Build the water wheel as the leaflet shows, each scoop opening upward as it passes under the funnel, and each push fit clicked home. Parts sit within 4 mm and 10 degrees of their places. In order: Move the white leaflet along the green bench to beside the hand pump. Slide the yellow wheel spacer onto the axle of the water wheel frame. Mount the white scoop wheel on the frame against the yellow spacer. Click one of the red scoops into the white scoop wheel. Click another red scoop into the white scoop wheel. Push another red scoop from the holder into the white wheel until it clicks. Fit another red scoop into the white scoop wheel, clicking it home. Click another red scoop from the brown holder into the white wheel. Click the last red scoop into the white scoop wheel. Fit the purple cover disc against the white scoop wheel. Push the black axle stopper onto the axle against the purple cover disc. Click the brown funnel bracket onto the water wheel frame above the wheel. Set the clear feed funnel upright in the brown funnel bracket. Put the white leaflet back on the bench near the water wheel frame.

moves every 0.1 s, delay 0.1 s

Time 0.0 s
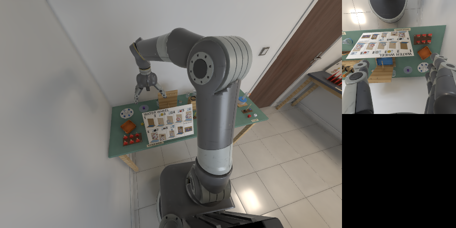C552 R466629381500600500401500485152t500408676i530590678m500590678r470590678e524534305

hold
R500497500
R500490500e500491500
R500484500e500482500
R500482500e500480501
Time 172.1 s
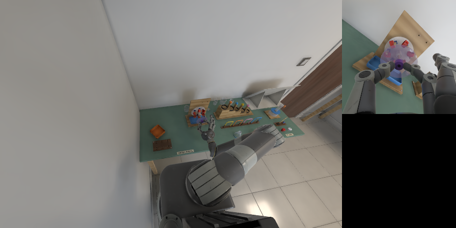C552 R573722394482500598579441514019t500478675i530596676m500520677r470594676e618630312

R496500518
R496501518
R497500513e494498510
R498499514
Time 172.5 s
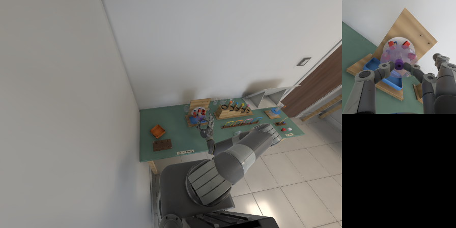C552 R571722401483499599580441513019t500478675i530596676m500520677r470594676e615631316

R497500518
R497500516
R498500511
R499499506
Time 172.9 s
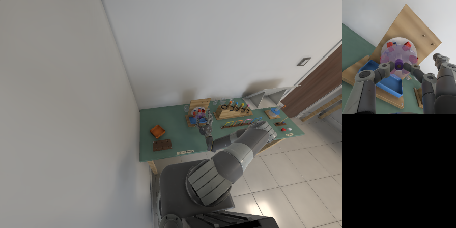C552 R570722408483499599580441513019t500478675i530596676m500520677r470594676e613631319

R499500504
hold
hold
hold
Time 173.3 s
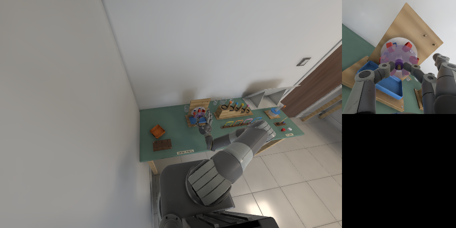C552 R570722409483499599580441513019t500478675i530596676m500520677r470594676e613632320

Rt500509497m500486495
Rt500501500m500499500
Rt500498500m500501500
Rt500497500m500502500
Rt500497500m500502500
hold
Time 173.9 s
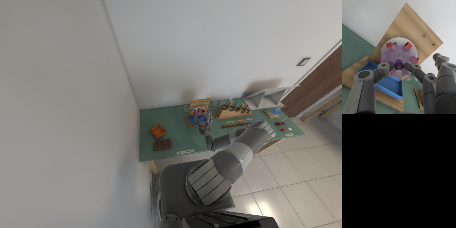C552 R570722409483499599580441513025t500475675i530596676m500523678r470594676e613631320

Rt500498500m500502500
hold
Rm500502499
Rm500501500
R501500495t500492500i500511494m500506500r500511494
R502500485t500490500i500517491m500506501r500517491
R504499476499500500500t500496500i500519489m500504500r500517491
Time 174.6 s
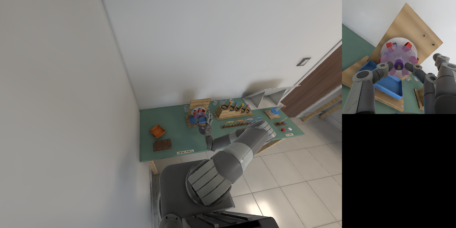C552 R570722407483499599580441513034t500470676i530601673m500527678r470599674e614631318

R506499470498500499500i500515490m500501500r500515490
R510496464495500497500r500514490
R516492459491500495500i500505496r500511491
R522487454489499493500i500505496r500507494e504450492
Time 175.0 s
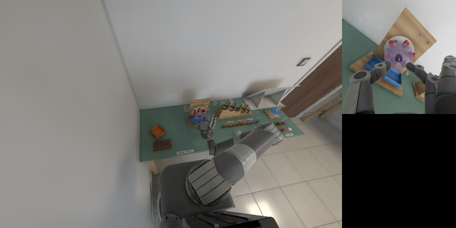C552 R574721393484506598578439516039t500468676i530618663m500529678r470620661e618622312

R527484450488498492500i500505496e501443490
R530482450487498492500i500505496r500505496e498440487
R533480449487498492500e493441487
R533479449488498492500i500502498r500504496e489443488
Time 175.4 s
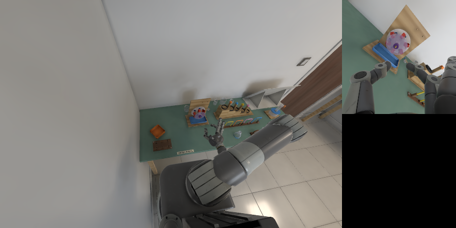C552 R584716374484523596571435528038t500468675i530623659m500529678r470621660e618603308

R533480450488498493500i500502498r500501499
R534479451488498493500
R535479451488497493500i500503497
R535479451487497493500
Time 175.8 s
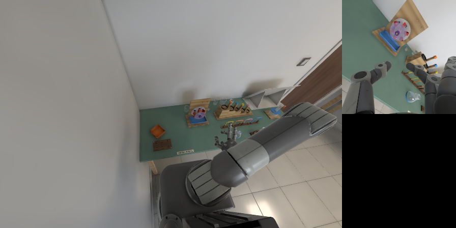C552 R601706349485544588561434543038t500468675i530622659m500529678r470625657e611575301

R535479452487497493500e477462493
R535479452488496493500e478467494
R535479452488496494500
R536479452487496494500
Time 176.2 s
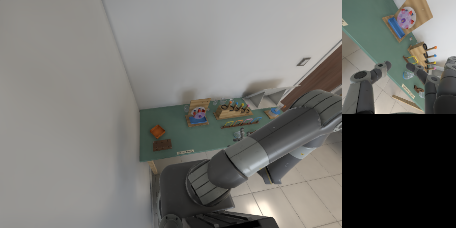C552 R616697327487561578552437558038t500468675i530622659m500529678r470625657e602560297

R536478452487496494500
R536478453487496494500
R536478453487496494500
R537478453487495494500
